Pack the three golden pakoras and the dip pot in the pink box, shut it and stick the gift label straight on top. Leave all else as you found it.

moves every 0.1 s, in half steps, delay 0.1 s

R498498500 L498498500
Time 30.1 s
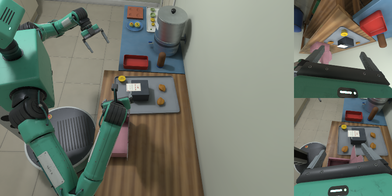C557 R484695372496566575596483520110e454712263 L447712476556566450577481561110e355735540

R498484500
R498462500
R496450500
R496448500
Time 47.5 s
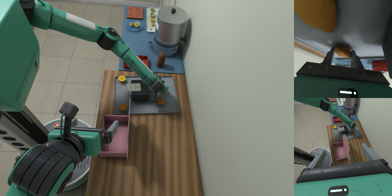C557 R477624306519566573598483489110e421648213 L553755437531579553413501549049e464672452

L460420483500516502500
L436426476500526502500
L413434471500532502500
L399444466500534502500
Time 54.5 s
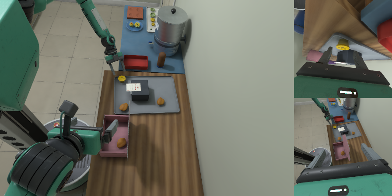C557 R477624307519566573598483489110e421648213 L479747455536571439586500551065e409637522

hold
hold
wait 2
L498500498
L500500496
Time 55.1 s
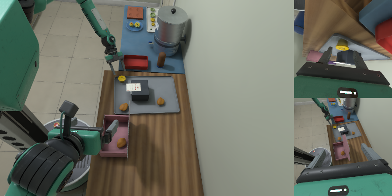C557 R477624307519566573598483489110e421648213 L479747456536571439586500551065e408637522

hold
hold
hold
L505510491500500500497
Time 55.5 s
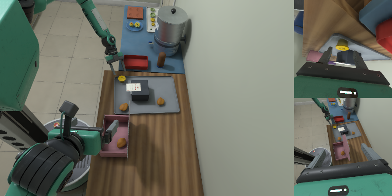C557 R477624307519566573598483489110e421648213 L479747455536571439586500551065e409637522

L515522480
L520530472
L518532472
L513526475
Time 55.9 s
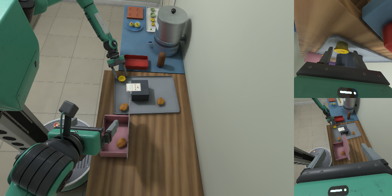C557 R477624307519566573598483489110e421648213 L483752450536571439586500551062e413641520

L508520481
L506516485
L506512487
L503508492
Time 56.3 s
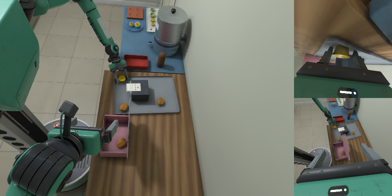C557 R477624307519566573598483489110e421648213 L485757446536571439586500551062e417647517

hold
L500502500500500498496
hold
L500502500500500498496
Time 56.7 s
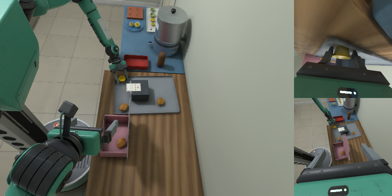C557 R477624306519566573598483489110e421648213 L485757446536571439586500551058e418648516

hold
L502502502502500500496
hold
L502500502502498498496
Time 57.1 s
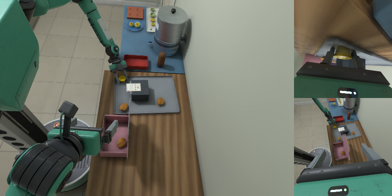C557 R477624306519566573598483489110e421648213 L485757446535571438586501550052e418648516

hold
L500500500500500498496
hold
hold
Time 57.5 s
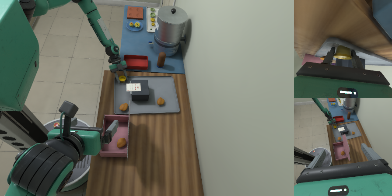C557 R477624307519566573598483489110e421648213 L485757446535571439586501551049e418648516

hold
L498476504
L496450500502498498500
L491434473502490500506
L487432440500482502500
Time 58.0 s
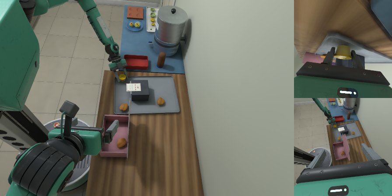C557 R477624307519566573598483489110e421648213 L485752446536571440586500551049e417643518

L487444412502474504500e546466487
L489464392502468504500e562498471
L488476382503464504500e572524458
L490480380503462504500
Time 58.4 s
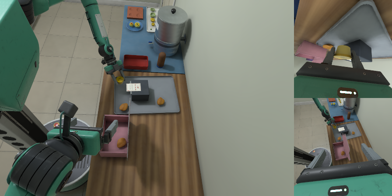C557 R477624306519566573598483489110e421648213 L483741428545573448575501567048e426637515

L494484382503460504500
L498486381502460504500
L500490383502460504500
L504490384503458504500
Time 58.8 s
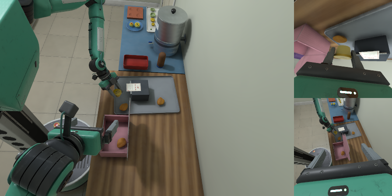C557 R477624307519566573598483489110e421648213 L482737401555576465552502586048e444648500

L508490384503458504500e579566363
L508488382503458504500
L510486386503460504500
L509484394503462504500
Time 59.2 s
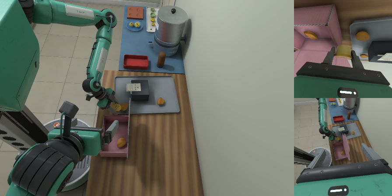C557 R477624306519566573598483489110e421648213 L483736375560579485522502597048e461664471

L508486418503472504500
L505490446502482502500
L501494476500490500500
hold
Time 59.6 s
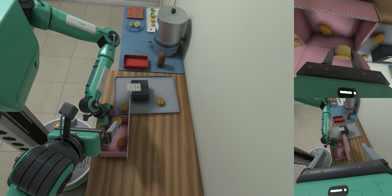C557 R477624306519566573598483489110e421648213 L485733356559581500500499600048e466671446

hold
hold
hold
hold
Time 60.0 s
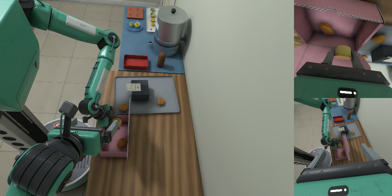C557 R477624306519566573598483489110e421648213 L485733356559581501498500600048e466672445

L500498502
L500498504
hold
hold
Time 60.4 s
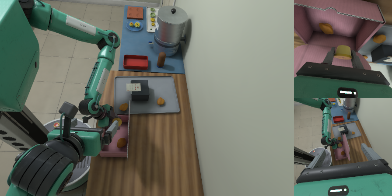C557 R477624306519566573598483489110e421648213 L486733356559581501499500600048e466672445

hold
L502516500
L506536501
L510552501
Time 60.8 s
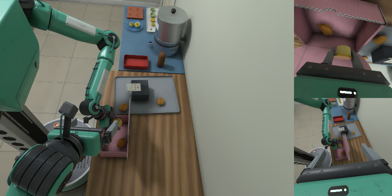C557 R477624306519566573598483489110e421648213 L486736356559581501498500600048e466672445

L514562500498500500500
L512562499
L512554501
L510546503
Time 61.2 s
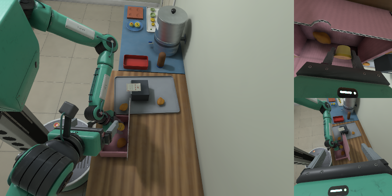C557 R477624306519566573598483489110e421648213 L490749355559581501498500600048e463677444

L508536503
L504528502
L502518500
L500508500
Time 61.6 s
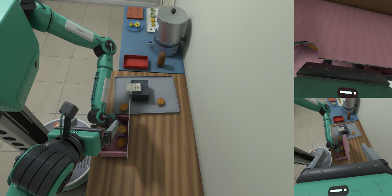C557 R477624306519566573598483489110e421648213 L491757355559581501498500600048e461680442

L500500502500500500516
hold
hold
hold
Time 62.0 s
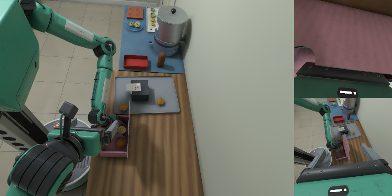C557 R477624306519566573598483489110e421648213 L492758355559581501498500600064e461681442

hold
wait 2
L492476501
L486450500
L482426502e519470512
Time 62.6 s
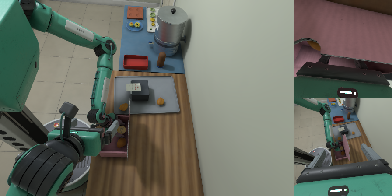C557 R477624306519566573598483489110e421648213 L491754355559581501498500600064e461680442

L477412509500500500503e520464517
L478410534500496500500e516464534
L481418560500490500500
L487434589500486498500
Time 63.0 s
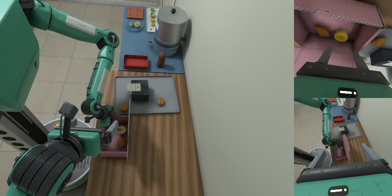C557 R477624306519566573598483489110e421648213 L486736360559581502497500600067e465673448

L492450612500482498500
L497460621502480500500
L505462622502480500500
L524464618500476498500
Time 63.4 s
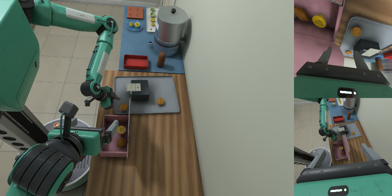C557 R477624306519566573598483489110e421649213 L485725384558581510483500599067e462666467

L543468612500472498500
L569474599502470498500
L589484579502470498500
L604496555502470500500e512478497
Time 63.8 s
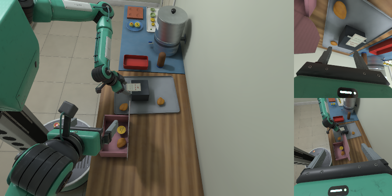C557 R477624306519566573598483489110e421649213 L497719406556580522463500593067e455658484

L611508532500470500500e526490471
L614520508500472498500
L608532493502474498500
L601546480500474498500
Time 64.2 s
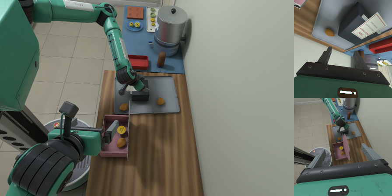C557 R477624306519566573598483489110e421648213 L522722412550580534443500582067e460656479

L590562473500476498500
L570578468500476496500
L550586468500476496500
L525576475500482498500
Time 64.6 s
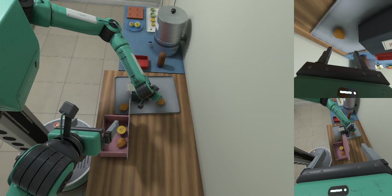C557 R477624306519566573598483489110e421648213 L541737406542579544428500570067e467663458

L508554485500488498500
L499528494
hold
L498500500
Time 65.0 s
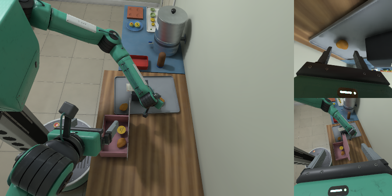C557 R477624306519566573598483489110e421648213 L544747403539579547423500563067e467670445

L498500500500500500500
hold
L498500502500500500496
L505512509
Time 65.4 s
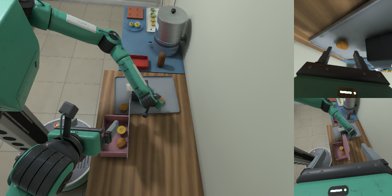C557 R477624306519566573598483489110e421648213 L544747403539579548423500564067e467670444

L510526515500500500496
L514534520500500500497
L515536522
L514530520
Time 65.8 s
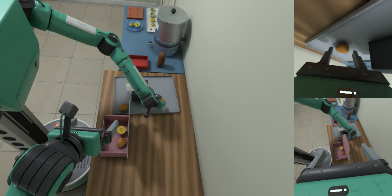C557 R477624306519566573598483489110e421648213 L547753406539579548423500563060e466672442

L510522517
L506516515
L505512511
L503512510
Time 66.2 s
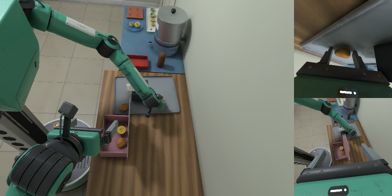C557 R477624306519566573598483489110e421648213 L550757409540579547423501564060e466674440

L501512510502500502496
hold
hold
L499512510502498502496
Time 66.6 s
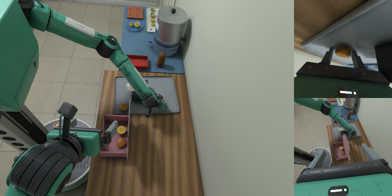C557 R477624306519566573598483489110e421648213 L550757408540579547423501564055e466674439

hold
L497512512502498504496
hold
L496512514502498502496
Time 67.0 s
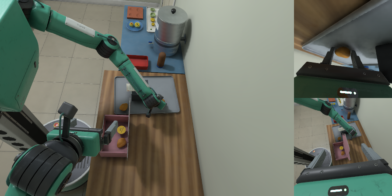C557 R477624306519566573598483489110e421648213 L551757408540579546423501564051e466674439

hold
L494512513504498502506
hold
L495512511502498504500
hold
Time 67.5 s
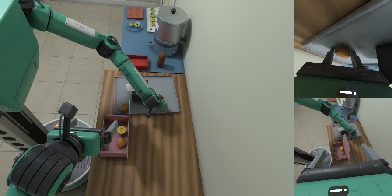C557 R477624306519566573598483489110e421648213 L551757408541578547423502564049e466674439

hold
L493490509
L489464507502500504500e509480521
L484430496500504502506e513466542
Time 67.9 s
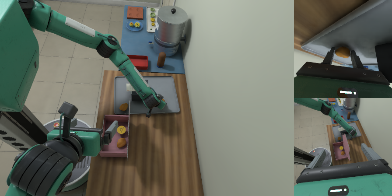C557 R477624306519566573598483489110e421648213 L550757409539579547423500563049e466674440

L469412490498508502500e509464558
L451406486497512506500e504462565
L437406484497518508500e500460568
L425412487495520509500
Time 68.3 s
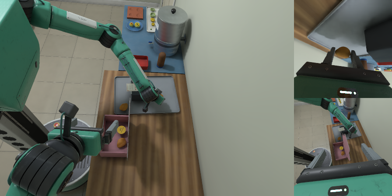C557 R477624306519566573598483489110e421648213 L544740407540580544427499568048e467666453

L419418490495522509500
L410422491497524510500
L404428492497524510500
L397436487495524511500
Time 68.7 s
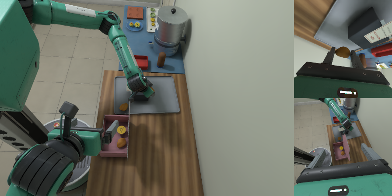C557 R477624306519566573598483489110e421648213 L526722404542584535440497580048e465658469

L396446479495524511500
L393460467495526511500
L395474453495528511500e500496502
L401492434495528511500e511508477
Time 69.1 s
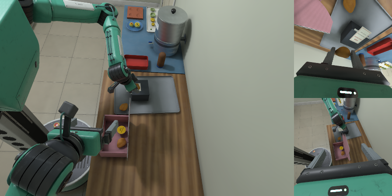C557 R477624306519566573598483489110e421648213 L503711400540588523457496590048e461655478

L413508417495526511500
L427522406495524511500
L442530400495522509500
L454538396495518507500
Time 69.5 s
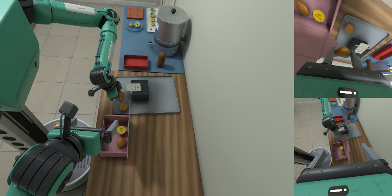C557 R477624306519566573598483489110e421648213 L485712383536592512476496597048e465659469

L464542395495516505500
L475544394495516505500
L481546395497514506500
L484546397497512506500
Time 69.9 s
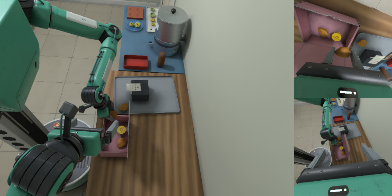C557 R477624306519566573598483489110e421648213 L477722359532594506489498599048e468667448

L486544404496512503500
L489532428496508502500
L492520453498506502500
L496508479
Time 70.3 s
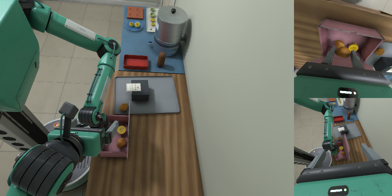C557 R477624306519566573598483489110e421648213 L474731338530596502497499600048e468672430

hold
hold
L498498502
L498500502
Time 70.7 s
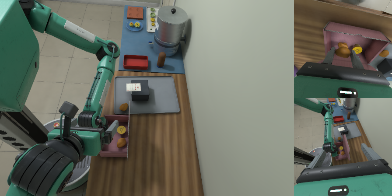C557 R477624306519566573598483489110e421648213 L474733335529596501498500600048e467673427

L500516502
L500534504500502500500
L499552506
L499562508498502500500
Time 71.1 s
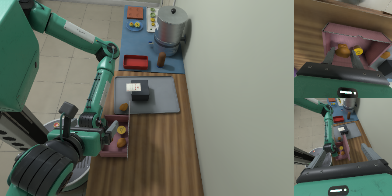C557 R477624306519566573598483489110e421648213 L474737335529596501499499600048e466674427

L501562508
L501556506
L500548502
L498538500
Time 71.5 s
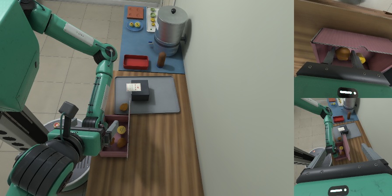C557 R477624306519566573598483489110e421648213 L475750336529596500500500600048e463679427

L498528502
L500518502
L498508502
L498502502500500500516
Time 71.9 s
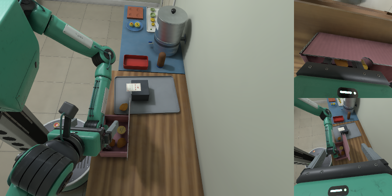C557 R477624306519566573598483489110e421648213 L475757336529596500500500600048e461682427

hold
hold
hold
hold
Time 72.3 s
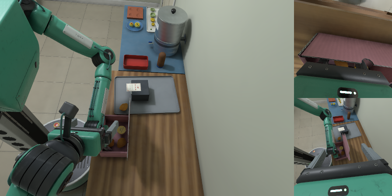C557 R477624306519566573598483489110e421649213 L475758336529596500500500600064e461682426

hold
hold
L498474502
L498448502
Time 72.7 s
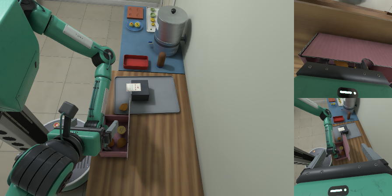C557 R477624306519566573598483489110e421648213 L475758336529596500500500600064e461682426

L496424502
L493414507498498500500
L485424537496488503500
L477448570493478509500
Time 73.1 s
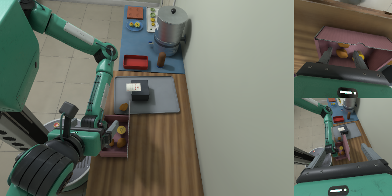C557 R477624306519566573598483489110e421648213 L474743337529596499499501600064e465677429

L468478597488468515500
L464502611486458518500
L468510613485452520500
L475510604483450520500
